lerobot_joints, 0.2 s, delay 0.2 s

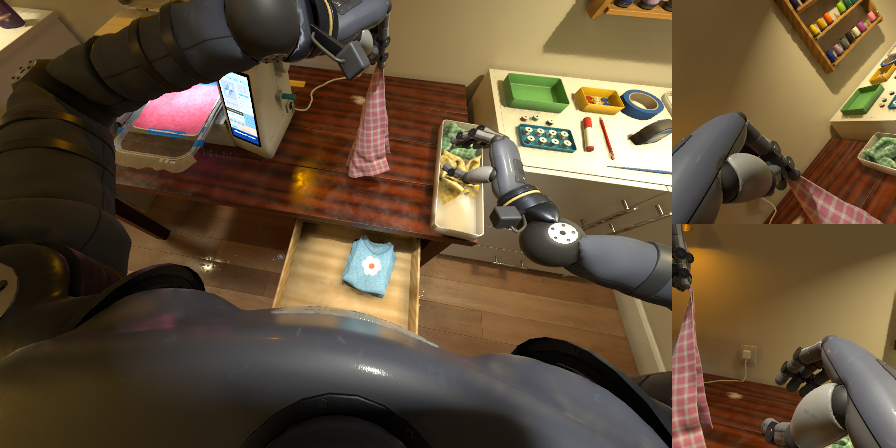R joints 74 77 -106 141 -36 -45 138, 469 -162 441, 56 58 -60, 77 -10 62, 36, tips 15 21 124, 21 72 126, 4 72 125, -12 73 121, -28 75 109. L joints 81 42 -68 125 41 -61 55, 533 19 562, 43 -30 -85, -71 48 -52, 0, tips 12 -56 121, 22 -48 125, 2 -48 126, -12 -47 122, -28 -49 110. Torso joints 658. Base. Camera 110 11 802, 41 8 -91, 19 -98 0
{"right_j1.pos": 74.3, "right_j2.pos": 77.0, "right_j3.pos": -106.4, "right_j4.pos": 140.6, "right_j5.pos": -36.3, "right_j6.pos": -44.8, "right_j7.pos": 138.1, "right_grip.pos": 38, "right_thumb_x.pos": 15.3, "right_thumb_y.pos": 20.8, "right_thumb_z.pos": 124.5, "right_index_x.pos": 21.1, "right_index_y.pos": 72.3, "right_index_z.pos": 125.5, "right_middle_x.pos": 4.1, "right_middle_y.pos": 72.3, "right_middle_z.pos": 125.3, "right_ring_x.pos": -12.2, "right_ring_y.pos": 73.2, "right_ring_z.pos": 121.2, "right_little_x.pos": -27.8, "right_little_y.pos": 74.6, "right_little_z.pos": 108.9, "left_j1.pos": 81.4, "left_j2.pos": 41.7, "left_j3.pos": -68.1, "left_j4.pos": 125.1, "left_j5.pos": 41.4, "left_j6.pos": -61.2, "left_j7.pos": 55.2, "left_grip.pos": 0, "left_thumb_x.pos": 12.3, "left_thumb_y.pos": -56.2, "left_thumb_z.pos": 120.8, "left_index_x.pos": 21.5, "left_index_y.pos": -47.8, "left_index_z.pos": 124.8, "left_middle_x.pos": 2.0, "left_middle_y.pos": -47.6, "left_middle_z.pos": 126.0, "left_ring_x.pos": -12.1, "left_ring_y.pos": -47.0, "left_ring_z.pos": 121.7, "left_little_x.pos": -28.0, "left_little_y.pos": -48.6, "left_little_z.pos": 109.5, "t1.pos": 658.2, "forward.pos": 0.0, "left.pos": 0.0, "turn_left.pos": 0.0}

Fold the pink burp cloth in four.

{"right_j1.pos": 66.3, "right_j2.pos": 74.3, "right_j3.pos": -106.3, "right_j4.pos": 140.0, "right_j5.pos": -43.4, "right_j6.pos": -53.6, "right_j7.pos": 151.5, "right_grip.pos": 38, "right_thumb_x.pos": 15.2, "right_thumb_y.pos": 20.5, "right_thumb_z.pos": 124.5, "right_index_x.pos": 20.4, "right_index_y.pos": 72.7, "right_index_z.pos": 125.1, "right_middle_x.pos": 4.1, "right_middle_y.pos": 72.3, "right_middle_z.pos": 125.3, "right_ring_x.pos": -12.2, "right_ring_y.pos": 73.2, "right_ring_z.pos": 121.2, "right_little_x.pos": -27.7, "right_little_y.pos": 75.0, "right_little_z.pos": 109.7, "left_j1.pos": 81.6, "left_j2.pos": 41.7, "left_j3.pos": -68.0, "left_j4.pos": 125.2, "left_j5.pos": 41.5, "left_j6.pos": -61.4, "left_j7.pos": 55.3, "left_grip.pos": 0, "left_thumb_x.pos": 19.5, "left_thumb_y.pos": -82.1, "left_thumb_z.pos": 105.1, "left_index_x.pos": 18.6, "left_index_y.pos": -27.3, "left_index_z.pos": 113.4, "left_middle_x.pos": 4.9, "left_middle_y.pos": -36.0, "left_middle_z.pos": 118.5, "left_ring_x.pos": -12.2, "left_ring_y.pos": -47.2, "left_ring_z.pos": 121.8, "left_little_x.pos": -27.9, "left_little_y.pos": -48.6, "left_little_z.pos": 109.5, "t1.pos": 658.3, "forward.pos": 0.2, "left.pos": 0.0, "turn_left.pos": 0.0}
